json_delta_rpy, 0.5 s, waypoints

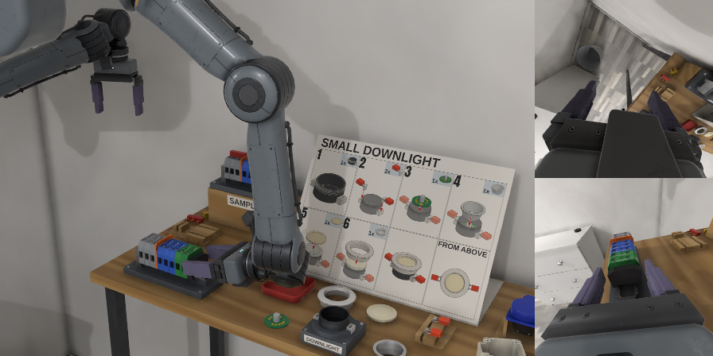R 104 -366 65, 33 92 -22, 94 -34 -1, 70. L 460 -54 268, 0 0 -100, 0 -100 0, 94. Base. Camera -1054 -744 707, 91 19 -36, 20 -98 0

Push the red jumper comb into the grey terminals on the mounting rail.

{"right": {"position": {"x": 61.7, "y": 22.2, "z": 68.4}, "rotation": {"roll": -2.1, "pitch": 28.4, "yaw": -18.0}, "grip": 0.71}, "left": {"position": {"x": 0.1, "y": -0.6, "z": 0.1}}, "base": {"forward": -0.1, "left": 0.1, "turn_left": 0.0}}
